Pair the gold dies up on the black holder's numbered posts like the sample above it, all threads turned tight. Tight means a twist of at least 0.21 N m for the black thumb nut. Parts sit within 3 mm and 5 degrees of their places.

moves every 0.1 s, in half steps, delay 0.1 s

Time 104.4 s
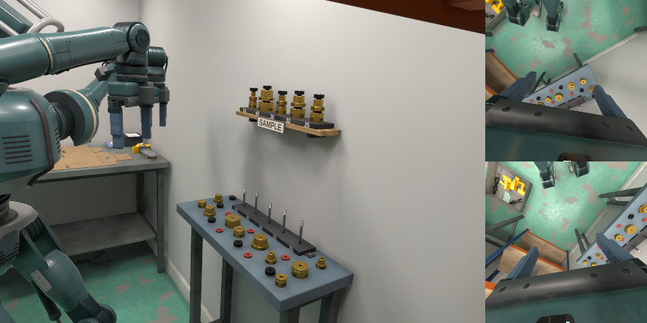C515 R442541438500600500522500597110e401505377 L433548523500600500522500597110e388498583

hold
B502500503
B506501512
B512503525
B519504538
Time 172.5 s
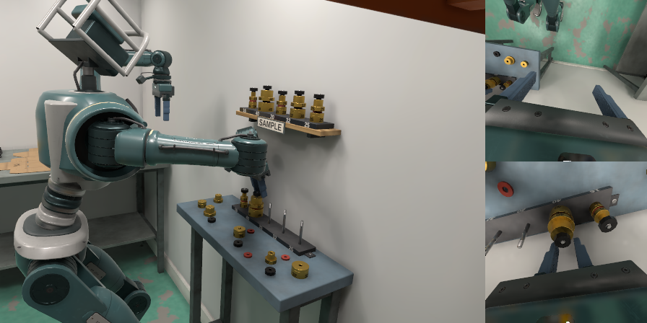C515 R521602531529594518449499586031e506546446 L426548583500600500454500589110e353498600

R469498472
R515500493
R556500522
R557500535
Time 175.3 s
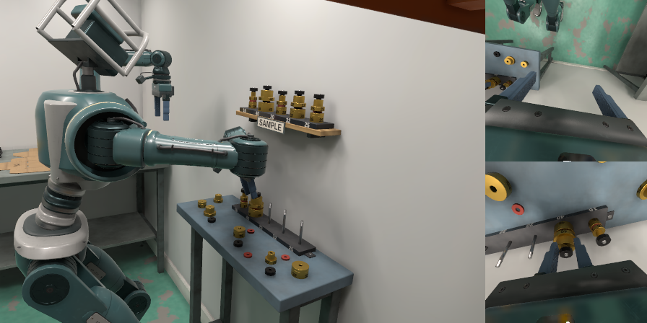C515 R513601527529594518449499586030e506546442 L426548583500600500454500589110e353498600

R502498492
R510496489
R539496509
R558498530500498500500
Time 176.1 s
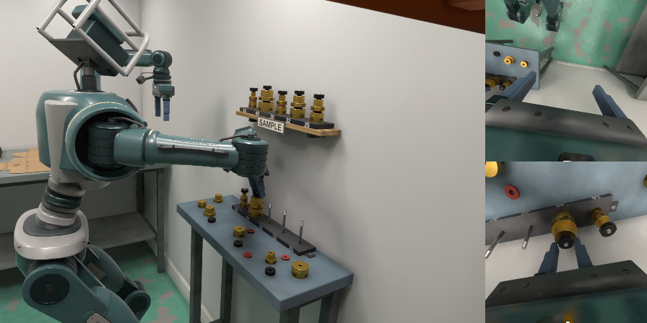C515 R519601529527594520443499582030e506546443 L426548583500600500454500589110e353498600

R498500501
R500500500500496500500
R500500500
R500500500500500500470
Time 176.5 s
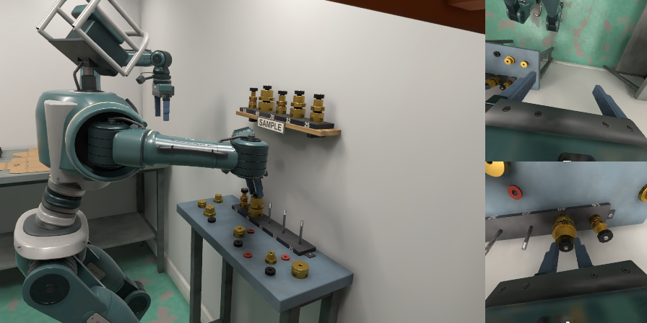C515 R518601529526594522437499578030e506546441 L426548583500600500454500589110e353498600

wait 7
R498500501
hold
hold
R498502501500512500500
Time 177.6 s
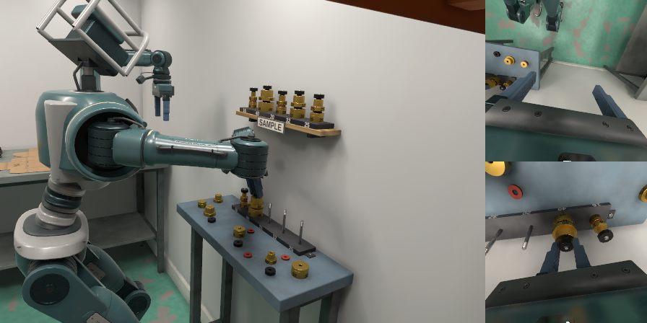C515 R518601529526594522437499578026e506546441 L426548583500600500454500589110e353498600

R498502501500524500500
R498502501500532500500
R498502501498532501500
R498502501498524501500
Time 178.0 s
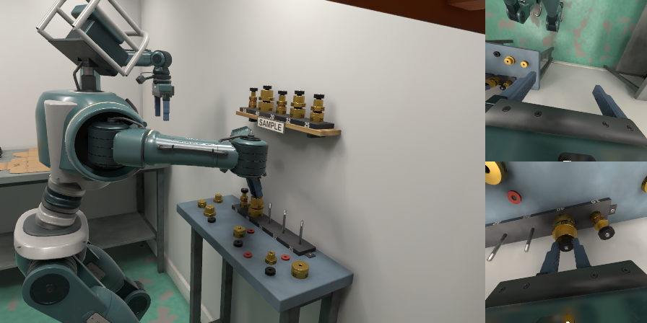C515 R518601529529594518450499587026e506546444 L426548583500600500454500589110e353498600

R500500500500496500500
hold
hold
hold
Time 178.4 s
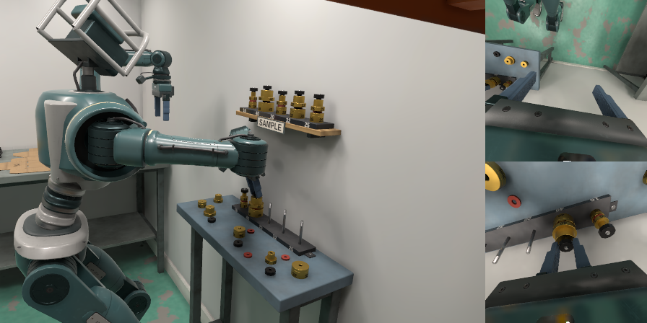C515 R518601529530594517452499587026e506546444 L426548583500600500454500589110e353498600

hold
R501500502500498500510
hold
R500500500
hold
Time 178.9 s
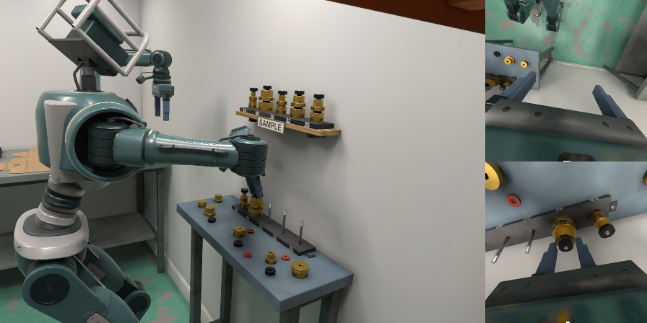C515 R518601529529594517451499587036e506546444 L426548583500600500454500589110e353498600

R496498498
R473494491
R444492485500500500510
R423500501
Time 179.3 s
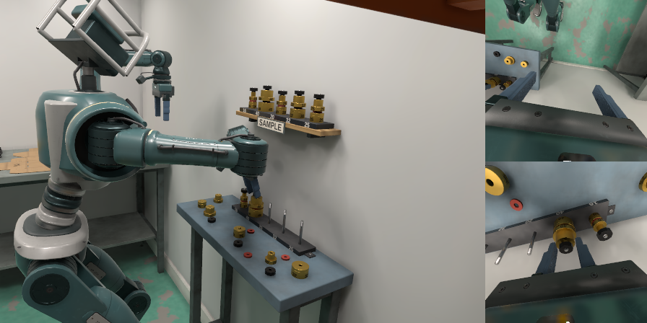C515 R514600528529594517451499587036e506546443 L426548583500600500454500589110e353498600

R414514525500498500500
R412526540
R414532548500498500500
R418534550500498500500
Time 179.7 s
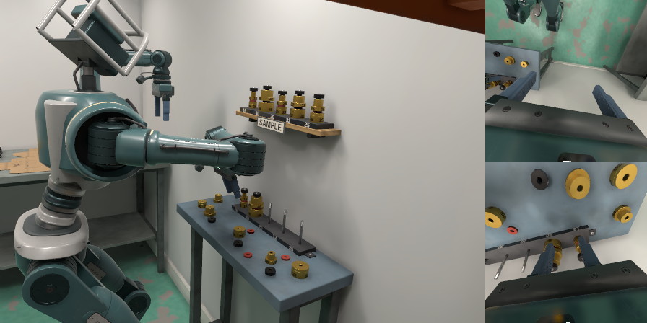C515 R494604534530594518450499586046e504548453 L426548583500600500454500589110e353498600

R418532550
R418532550500498500500
R420532549
R432528542500498500500
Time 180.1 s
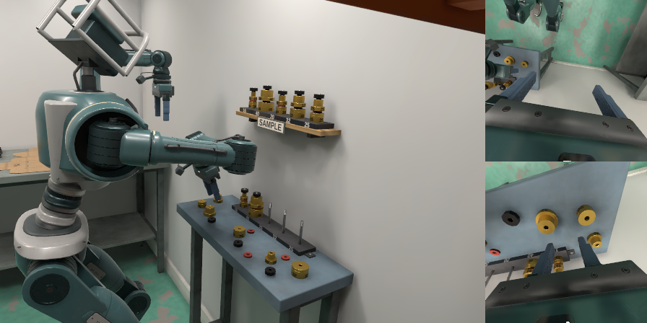C515 R479610543530594518449500586046e501552466 L426548583500600500454500589110e353497600

R449520531
R473510517
hold
hold
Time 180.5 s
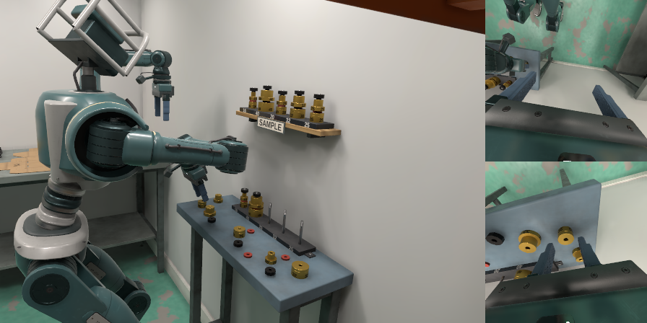C515 R470614549529594518448500586046e495555476 L426548583500600500454500589110e353498600

R500500500
R500502500
R498510501501498502500
R500520500
R500522500
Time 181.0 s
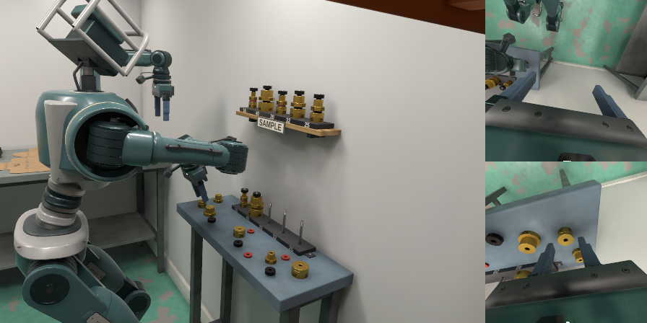C515 R469615549529594519448499585046e496555476 L426548583500600500454500589110e353498600

R501520502500500500460
R500514500500500500460
R500506500500502500460
R500502500
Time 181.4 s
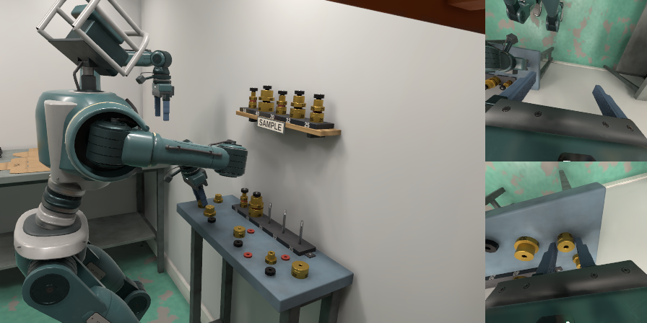C515 R469619549529594519448499585032e495557476 L426548583500600500454500589110e353498600

hold
hold
R507474493
R519446486
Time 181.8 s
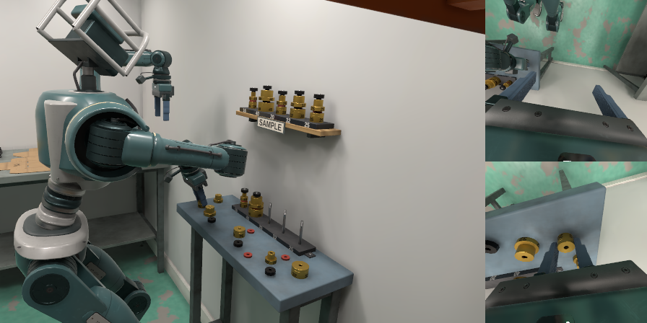C515 R470617548529594519448499586031e496556475 L426548583500600500454500589110e353498600

R543440471
R563454454
R576464444
R579468445
